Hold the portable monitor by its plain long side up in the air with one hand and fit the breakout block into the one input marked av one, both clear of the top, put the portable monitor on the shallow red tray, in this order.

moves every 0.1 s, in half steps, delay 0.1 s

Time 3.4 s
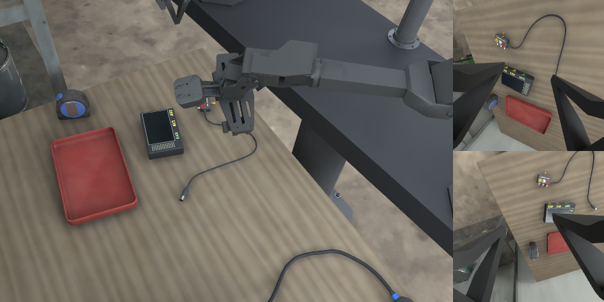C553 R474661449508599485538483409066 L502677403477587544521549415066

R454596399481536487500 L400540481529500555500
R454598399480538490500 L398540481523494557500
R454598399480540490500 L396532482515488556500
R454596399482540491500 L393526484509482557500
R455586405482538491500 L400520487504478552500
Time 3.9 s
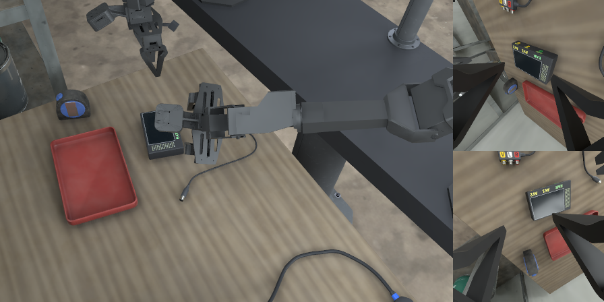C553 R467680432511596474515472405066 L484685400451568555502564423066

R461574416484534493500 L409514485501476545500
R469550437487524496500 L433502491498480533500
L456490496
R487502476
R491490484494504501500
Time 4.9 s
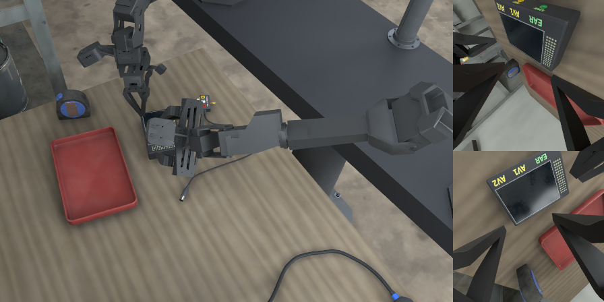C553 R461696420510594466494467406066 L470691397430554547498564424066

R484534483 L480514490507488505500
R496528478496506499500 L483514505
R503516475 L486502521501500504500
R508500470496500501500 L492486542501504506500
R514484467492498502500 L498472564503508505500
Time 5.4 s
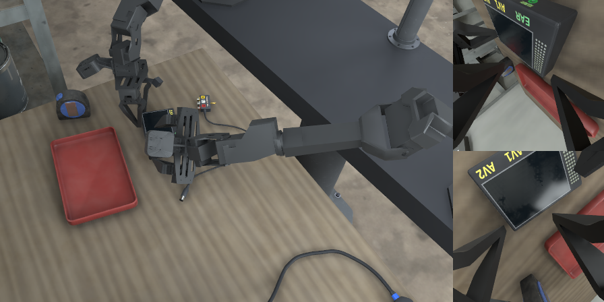C553 R460703418510593466489467406066 L469697398428553545502567425066

R512458469490498502500 L500444563504508507500
R510428467485498505500 L499408559504508511500
R509414472 L498384564505508513500
R506408480484500503500 L495364568505510517500
R506402487484502503500 L494352571
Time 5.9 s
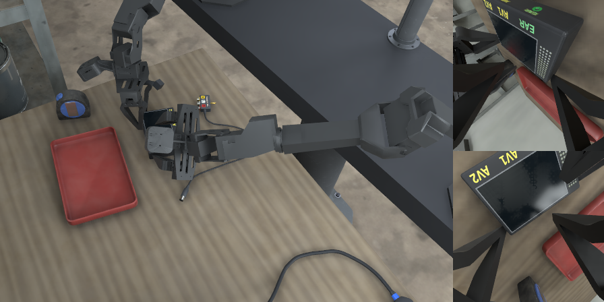C553 R460702418510594467490468406066 L469697399429554545502566425066

R506396489 L496348570
R509398494 L500356573505508517500
R513402495 L507366574
R518406497 L510372573
R522410498486500503500 L514376573
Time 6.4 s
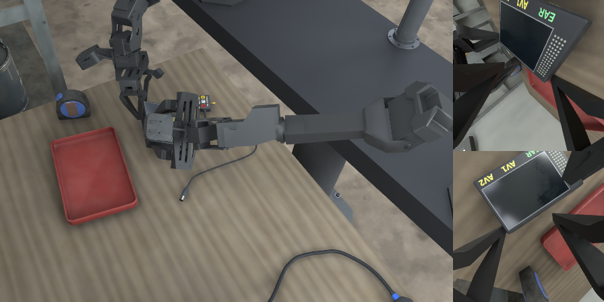C553 R460696420510594466489467406066 L469689402428553546501566425066

R524412497 L517382574507506513500
R526416495 L519384574
R525422491 L518390570
R522428487
hold
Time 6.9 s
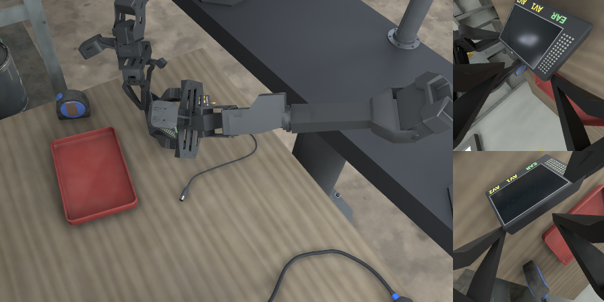C553 R462692423510594466490467406066 L470685404428552546501566425066

hold
hold
R521430484 L514406558
R528426486 L520404559
R536424487 L528402562
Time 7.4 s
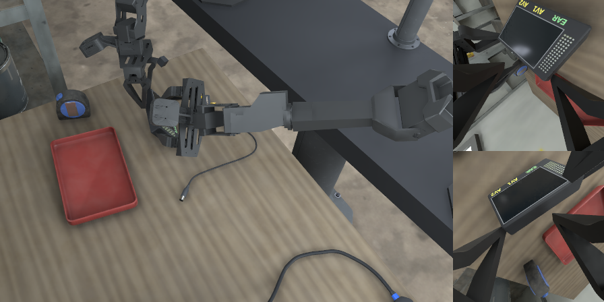C553 R462691423510594466490467406066 L471685405428553546501566425066

R542428488 L534402560
R549432490 L541404561
R553438491 L545408562
R553440490 L545410561
R549444488 L542414559
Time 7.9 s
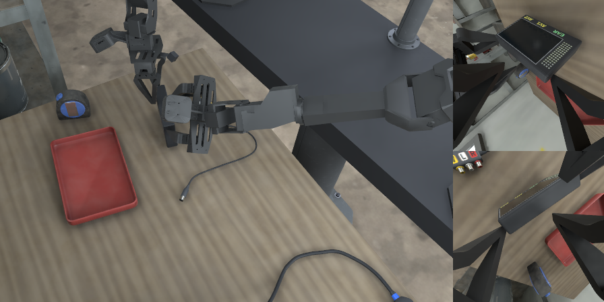C553 R469690425510594467490468406066 L478684407428553546501566425066

R542446486484502501500 L538418556
R534448485 L530422551
R518452490 L516428527506502511500
R507454496488502500500 L504432501504498509500
R499450506 L501428485
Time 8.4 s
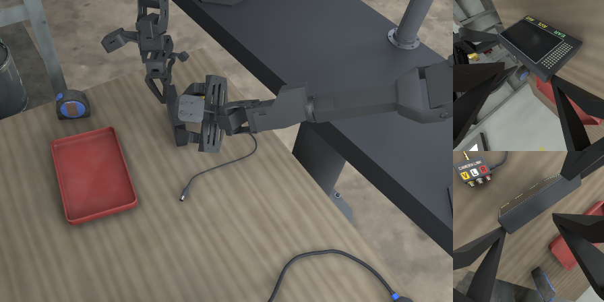C553 R473690426510594466489467406066 L482685408428552546501567425066

R495448515 L503422473
R491448516 L501398465
L502378471503500514496
L518376507502504510500
R495454497 L540396549498512502500
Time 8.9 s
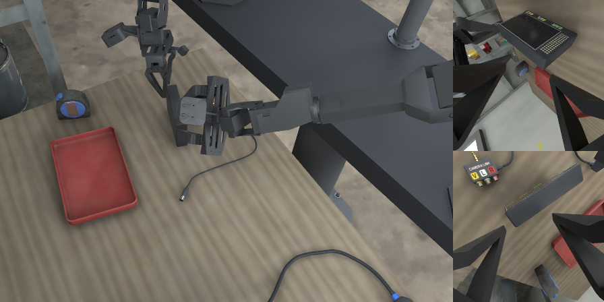C553 R473689429511593466489467406066 L483679404428552546502567426062

R491440496489500504500 L558444588489526488500
R489424496489498506495 L568486615478538474496
R487412498490482512500 L566502619465538468500
R490410500493460518497 L559502613455530470500
R496428493499426525500 L553514602446516476500
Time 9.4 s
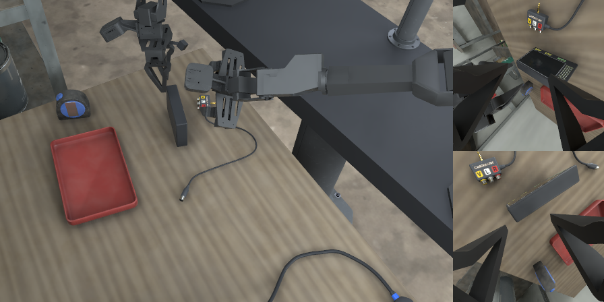C553 R472685431511594467497467406058 L496680422449571548500556417058

R506454487504400530500 L547512593442502487500
R511472475506382531500 L542506590443490499500
R517496470511376533500 L538500588445482511500
R515500464512374530500 L529492576455482519500
R515500462512372528497 L520488561466486523500
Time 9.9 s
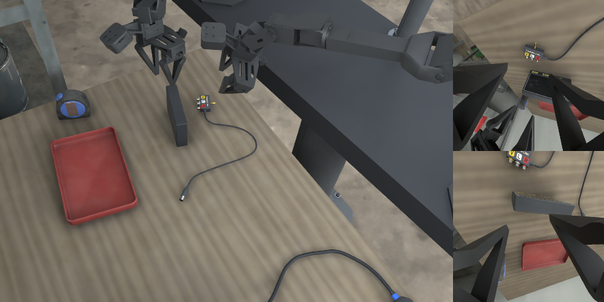C553 R474681427511598482570479432058 L505686438452587515510522403058

R513500461515372526500 L508484539479492518500
R513500461514374522500
R511500465516388517500 L496480509
R510498469513408514500
R508494478508440509500
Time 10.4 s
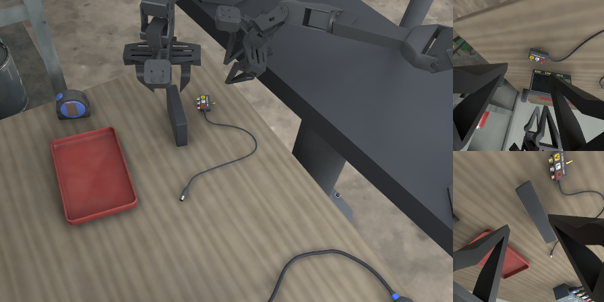C553 R476683421505600500600495506055 L507686442447585505512513402058

hold
hold
R500486492498496502500
R499486494
hold
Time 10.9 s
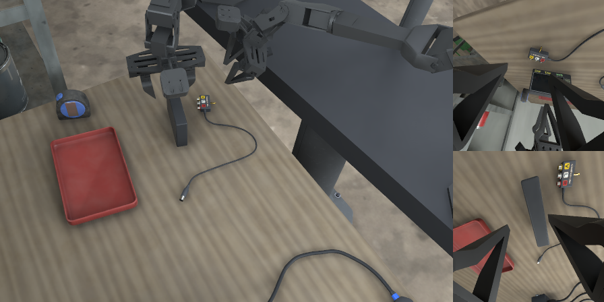C553 R477684420503600504598496519055 L507686442447585505512513402058

R503484493
R517474493491502504500
R529474492485504507491
R532520496489504506500
R524556499493500505492
R513560502
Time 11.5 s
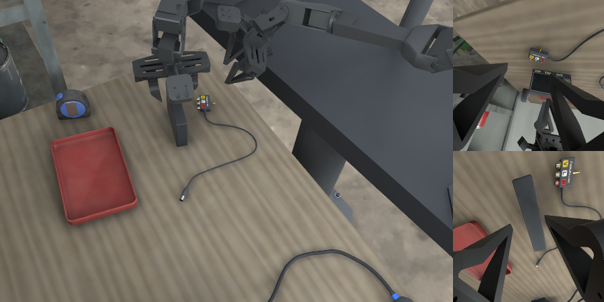C553 R480690420501600503598498517038 L507686442447585505512513402058

R504548499496500503462
R500530500
hold
R502520502500500500500
R504520501
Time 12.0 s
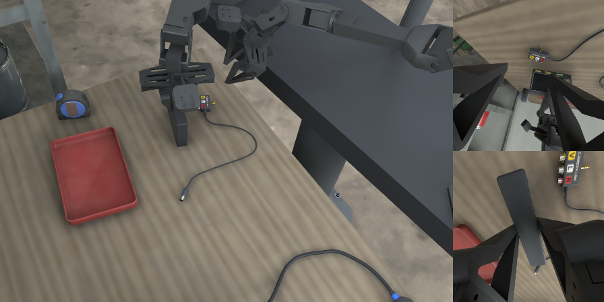C553 R480695420500600501598500518025 L507686443447585505512513402058

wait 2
R500478502498500500500
R497440505493500497500
R495408505489510484500
R495384507486522468500
R494372513480536451500
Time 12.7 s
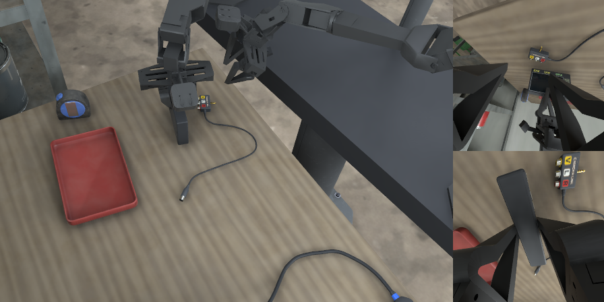C553 R481692422507600502599492514025 L507686443447585505512513402058

R496376519478546441500
R495390527477552437500
R494406532477556437500
R491416534474558440500
R487420535470562443500
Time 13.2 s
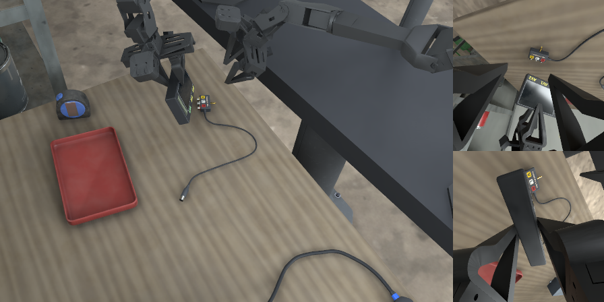C553 R481682428546588486586452483025 L507686443447584505512513402058

R483424538469568445500
R481426540469572447500
R480428541468576449500
R478432541470576453500
R477436539472572461500
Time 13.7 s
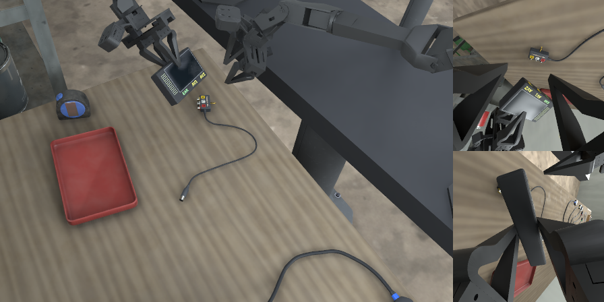C553 R478677437559563450547422459025 L507686443447584505512513402058

R478440533475562468500 L490482502
R484448522480542482500 L472492493503498504500
L447504480
L420518465503496504500
L404524456
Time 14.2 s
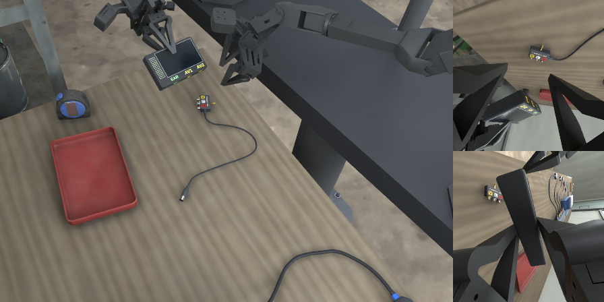C553 R476674442552550431523414455025 L503688442447584505512513402058

R495460497491504504500 L410522459505496503500
L430512467
L453498481
L471488489
hold
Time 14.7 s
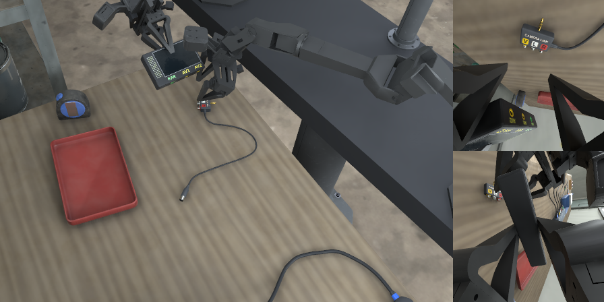C553 R474674442551550430522414455025 L491695437447585506512514402058

hold
L484496489507492503496
L484514491512490500500
L488536492
L495542493506494501500
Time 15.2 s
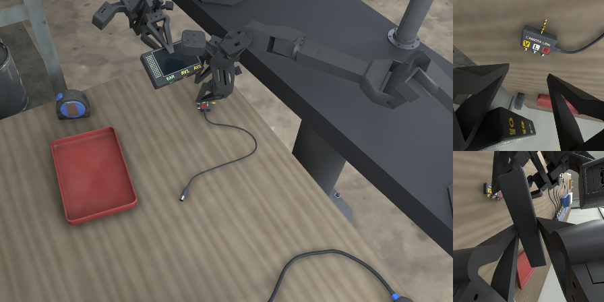C553 R474674442551550429522414455025 L490698437448585507515518403054

L495520497503496504500
L496492499503498505500
L497464505504500509500
L497446507506500511500
L496430509506500511460
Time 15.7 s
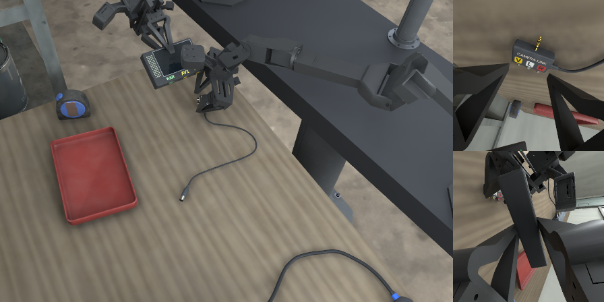C553 R475674442551550430522414455025 L491706436449586507517518403054

L492416510507500513460
L490416510507500513490
L488418511507500513490
L486418511507502513490
hold
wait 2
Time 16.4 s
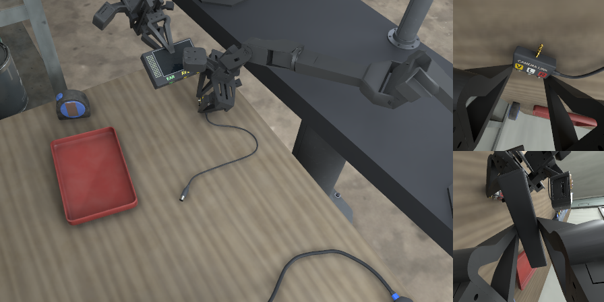C553 R475674442551550430522414455025 L492706436449586507517518403044

hold
L485416505
L485412499505500513500
L488404492
L491398487507500513500
L495396483
L496394480
L500396478
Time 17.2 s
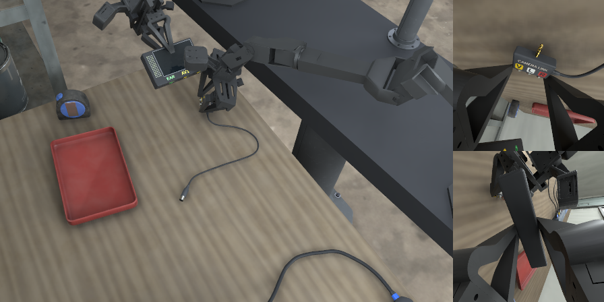C553 R475674442551550430522414455025 L493703433449586507517518403044

L503398473508496511500
L511398461515474505500
R505464495 L519400449526448497500
R511472482494498501500 L526404436537420489500
R520482466496498501500 L534410422542402484500
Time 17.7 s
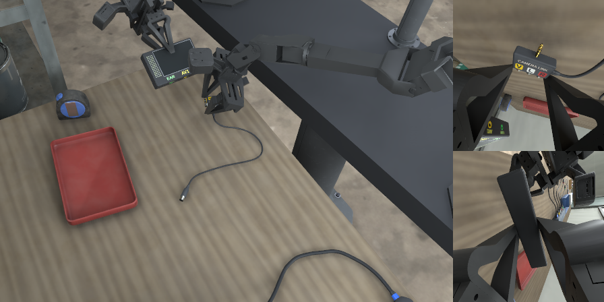C553 R475674442551550430522414455025 L496698428451587506528522407044

R529484449 L540414413543388481500
R537490438 L543414408541382482500
R544490432496500501500 L545418406539380482500
R549488429496498501500 L546420405536380485500
R551486427 L545422406534378485500
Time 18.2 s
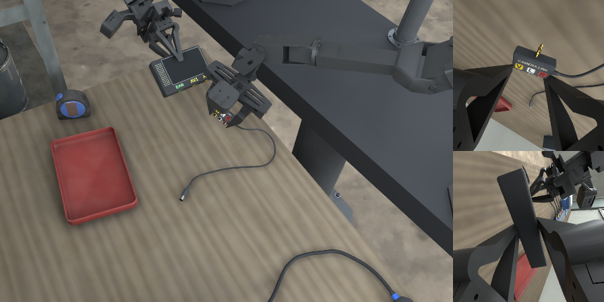C553 R482674434552550431522414454025 L506693410469595496591528468044

R553484426 L545422406529378484500
R551486429 L545422406527376484500
R551486427494498499500 L543426408524380485500
R557486417 L536430424518400490500
R565486406 L526436444513426495500
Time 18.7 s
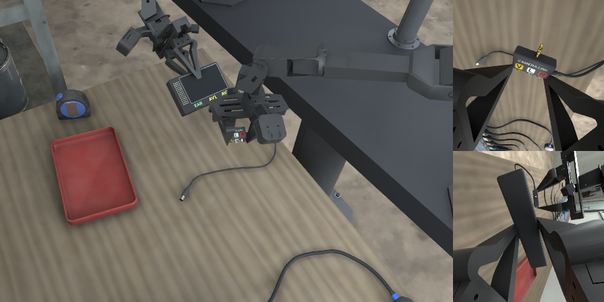C553 R492675421553550432523414455025 L516689392490599494584512552044

R570486402493498497500 L514440467508456500500
R568484409
R548482433
hold
hold
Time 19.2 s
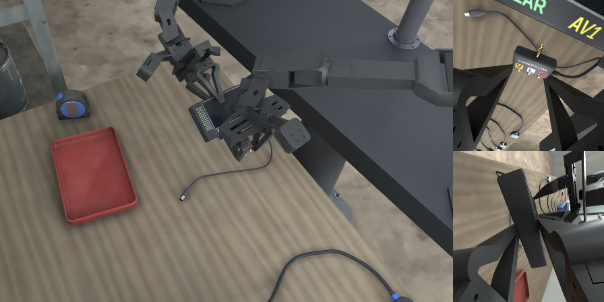C553 R504676407555549432522413455025 L519688386497600496569505572044

hold
R486476472493498495500
R475476458492494491500
R479478457
R489482463493498495500
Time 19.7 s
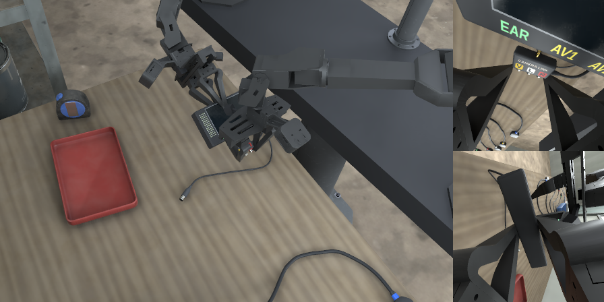C553 R502676403557547433521412457025 L519688386497600496569505573044

R501484475
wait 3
R504482491
R502482491
R504482489
R507484484
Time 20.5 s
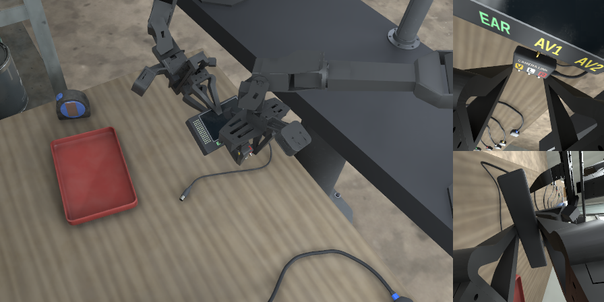C553 R501676400558546432520412457025 L519688384497600495568506573044

hold
L495448517504502511500
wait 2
R516486491496498499500 L492442522505502513500
R526490489496496499500 L492434530505504517500
R538498488498494498500 L490426541508506519500
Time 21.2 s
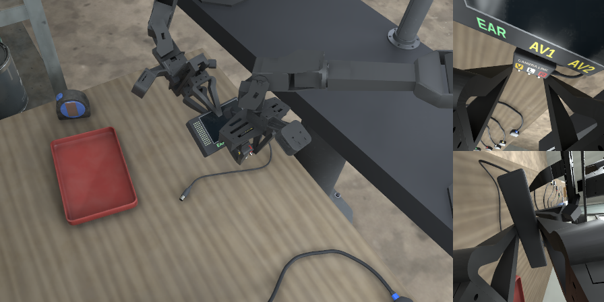C553 R501676399558546432520412457025 L519688384497600495568506573044

R551502488498492498500 L487418549509508523500
R553500490498492500500 L486412554
R557502491498490500500 L483408558511508524500
R558502493 L483406560
R553500491 L483408556
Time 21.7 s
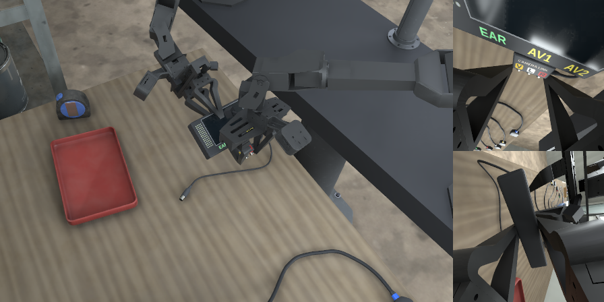C553 R502677399558546433520412457025 L519688385497600495568506573044

R533490493498494498500 L485416540508506521500
R513482493496498499500 L489428525505502517500
R496472493494500499500 L490438510505500513500
R484466491492504502500 L493448497502498510500
R480464492 L493450495
L493450493
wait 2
R486468493 L492448500
R490470492494502501500 L492446502502500512514
L491446504
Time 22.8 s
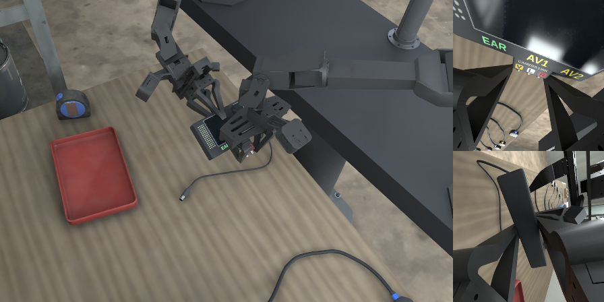C553 R503678399558546433520412457025 L520688386497600495568505573058

hold
L491446504
L493444504
L497436496
L506426491502502512500
L525414483502502512500
